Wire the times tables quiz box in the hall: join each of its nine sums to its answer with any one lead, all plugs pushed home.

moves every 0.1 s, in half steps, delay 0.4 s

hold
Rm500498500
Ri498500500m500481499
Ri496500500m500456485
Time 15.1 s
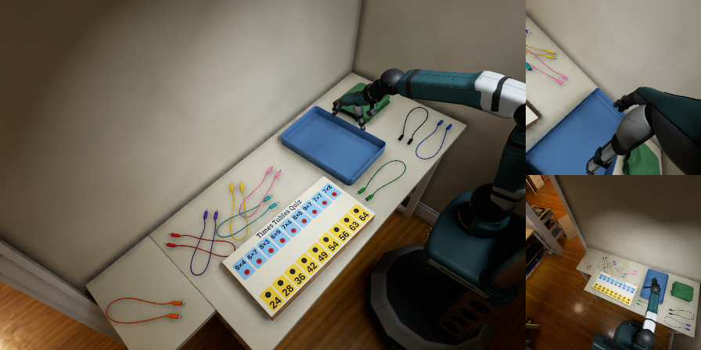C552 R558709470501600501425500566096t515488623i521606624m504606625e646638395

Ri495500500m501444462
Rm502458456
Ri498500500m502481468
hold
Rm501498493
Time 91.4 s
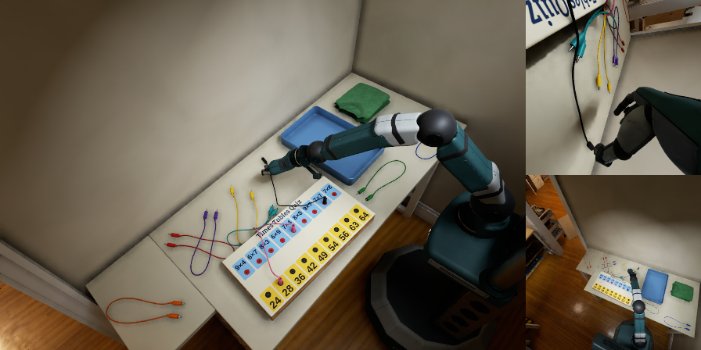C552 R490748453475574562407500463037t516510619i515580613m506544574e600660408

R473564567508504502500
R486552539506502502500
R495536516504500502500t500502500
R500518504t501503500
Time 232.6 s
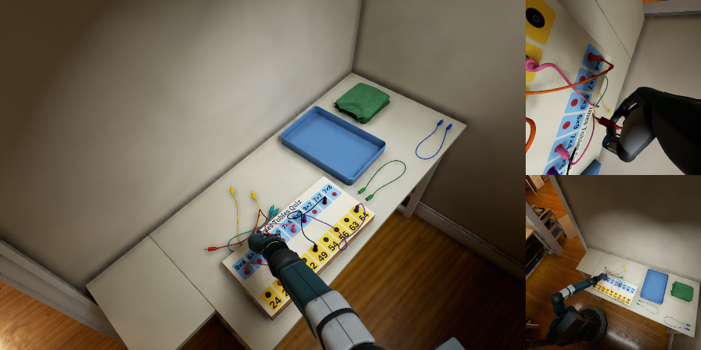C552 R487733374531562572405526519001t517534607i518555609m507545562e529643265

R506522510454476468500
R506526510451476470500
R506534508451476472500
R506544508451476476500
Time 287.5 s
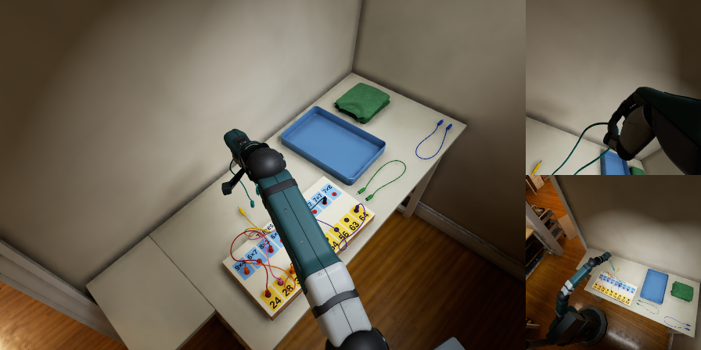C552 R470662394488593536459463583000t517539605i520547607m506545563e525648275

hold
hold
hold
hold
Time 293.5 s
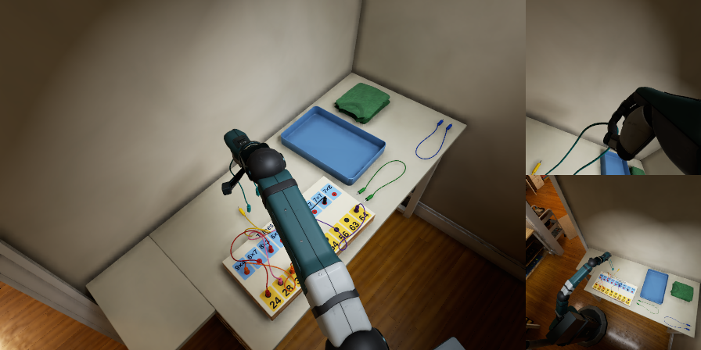C552 R470662394488593536459463583000t517539605i520547607m506545563e525648275

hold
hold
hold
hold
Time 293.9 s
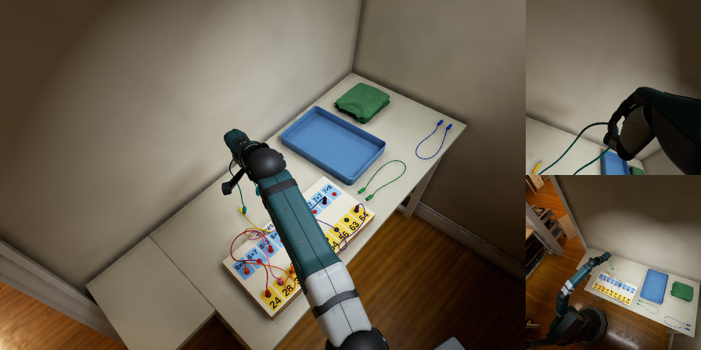C552 R470662394488593536459463583000t517539605i520547607m506545563e525648275

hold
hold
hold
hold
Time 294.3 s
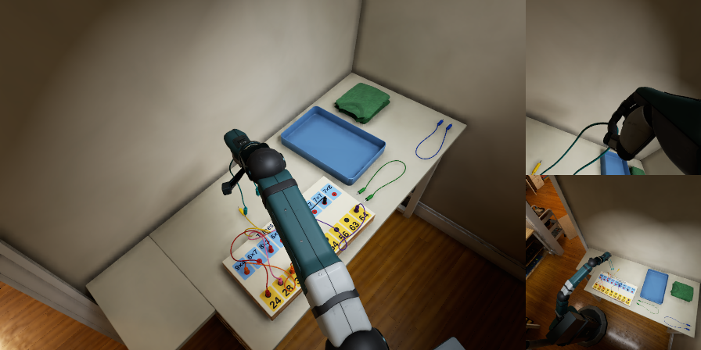C552 R470662394488593536459463583000t517539605i520547607m506545563e525648275

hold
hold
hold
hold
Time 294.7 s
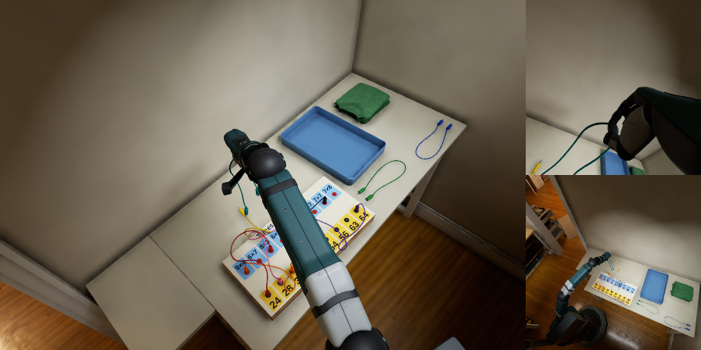C552 R470662394488593536459463583000t517539605i520547607m506545563e525648275

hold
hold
R494500504504500502500
R488500509508498504500
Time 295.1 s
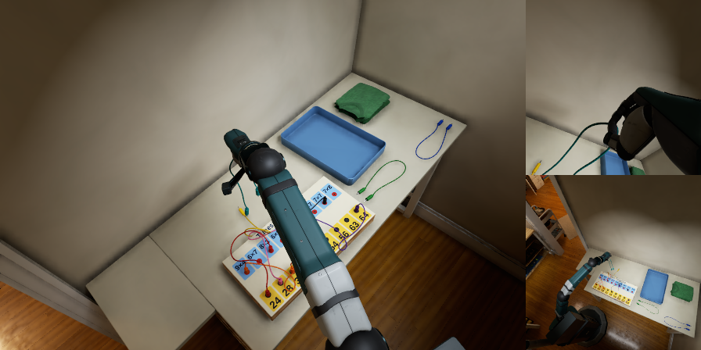C552 R470662394488593536459463583000t517539605i520547607m506545563e525648275

R477500515514498507500
R469500521520496509500
R465500522523496511500
R465500522523496511500
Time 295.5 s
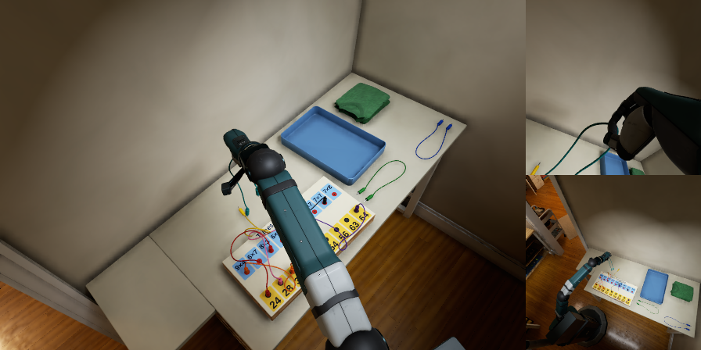C552 R469662394487592537459461582000t517539605i520547607m506545563e525648274

R473500517518498509500
R483500511512498507500
R492500504
hold
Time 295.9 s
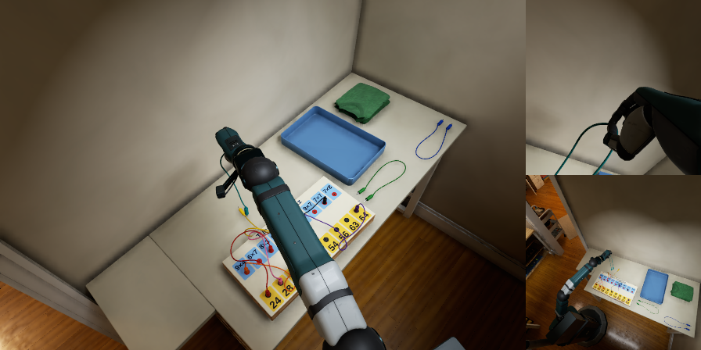C552 R462661399480584550460447575000t517538606i520547607m506545563e524649274

hold
hold
hold
hold
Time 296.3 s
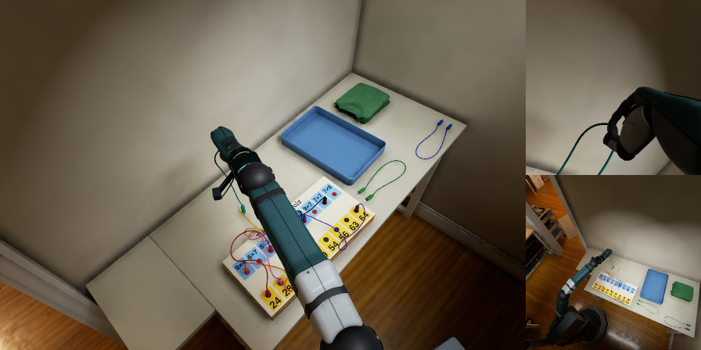C552 R459661402477580556462440570000t517538606i520547607m506545563e523649275

hold
hold
hold
hold
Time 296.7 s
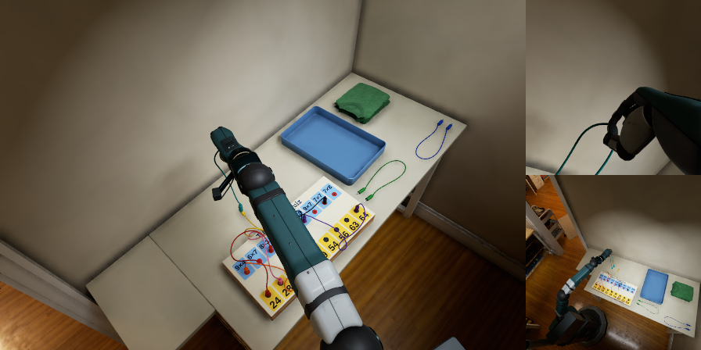C552 R459661402477580556462440570000t517538606i520547607m506545563e523649275

hold
B500500503
B500500513
B500500529
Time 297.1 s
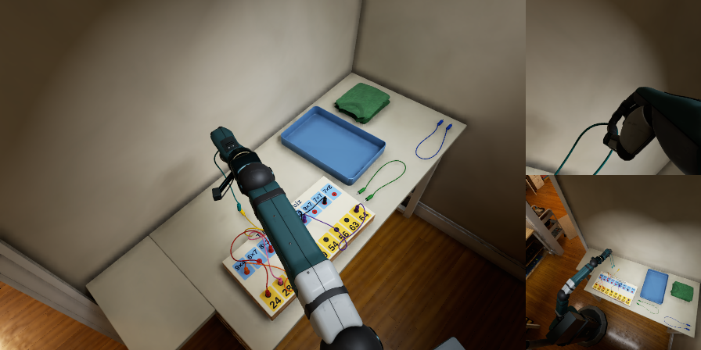C552 R459661402477580556462440570000t517538606i520547607m506545563e523649275

R498498500 B500500545
R498498498 B500500558
R498500498 B500500565
B500500567
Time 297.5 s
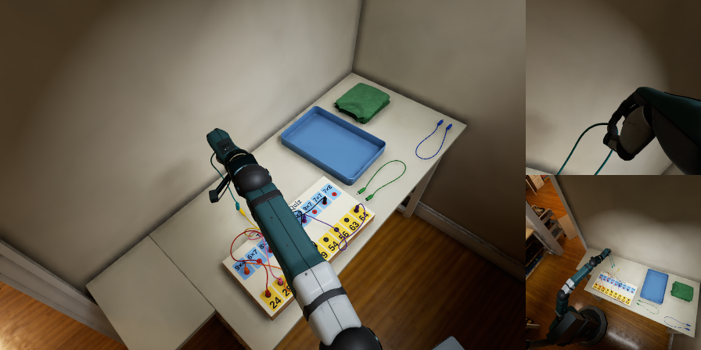C552 R455661399475580555460440569000t517538606i520547607m506545563e523649274

B500500565
B500500557
B500500546
B500500530
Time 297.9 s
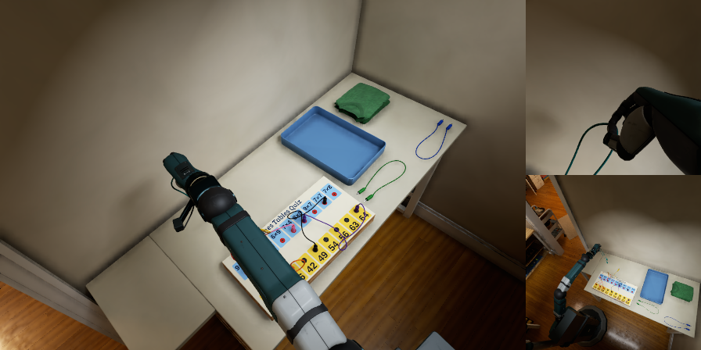C552 R428661378466580550448440561000t517538606i520547607m506545563e518649269

R502500502 B500500513
B497500502
B492500499
B485500499
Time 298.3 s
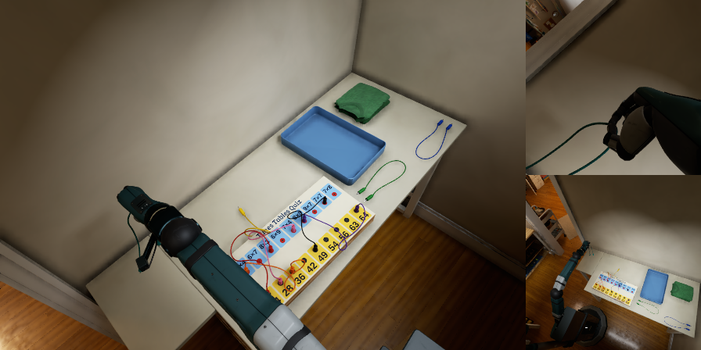C552 R408661356458580544439440552000t517538606i520547607m506545563e514649262

B478500499
R502500502 B472500499
B466500500
B460500500
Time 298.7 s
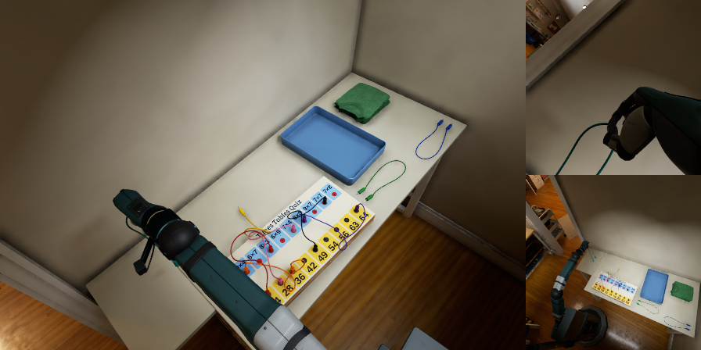C552 R408661356458580543438440551000t517538606i520547607m506545563e515649262

B454500500
B450500499
R500498500 B445500500
B441500500
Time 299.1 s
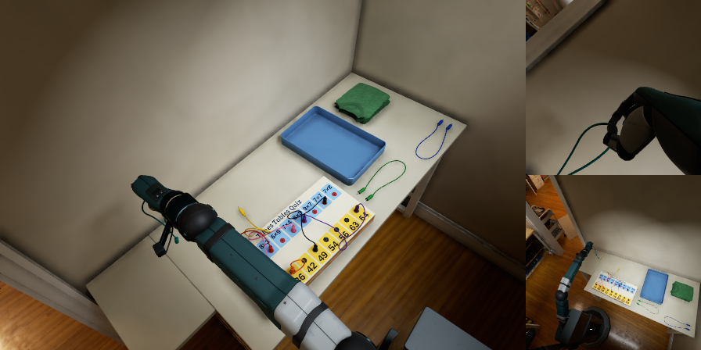C552 R417661366458580543438440551000t517538606i520547607m506545563e522649271

B437500500
B434500500
B431500500
B430500500
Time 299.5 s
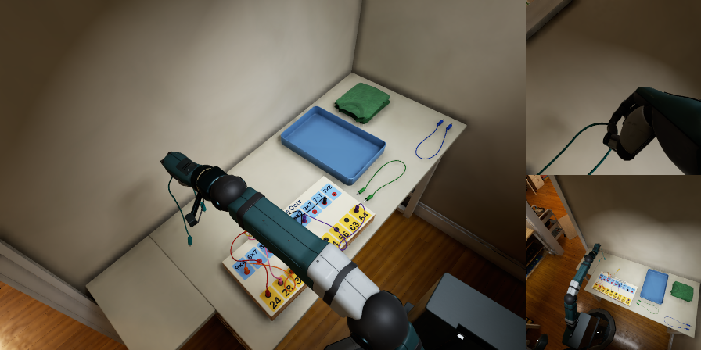C552 R432661384458580543438440551000t517538606i520547607m506545563e536649288

B429500500
B428500500
B427500500
B428500500
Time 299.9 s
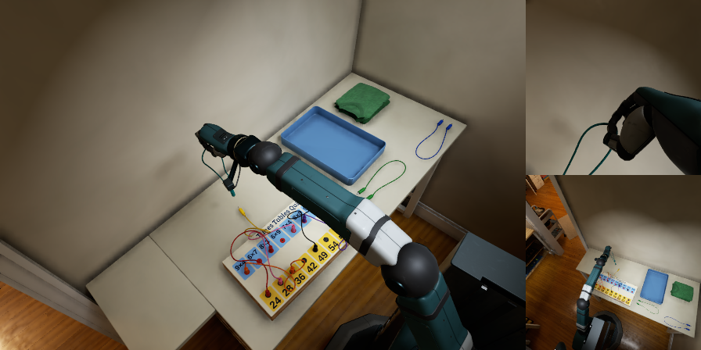C552 R451661406458580543439440551000t517538606i520547607m506545563e555649309

B429500500
B431500500
B433500500
B436500500
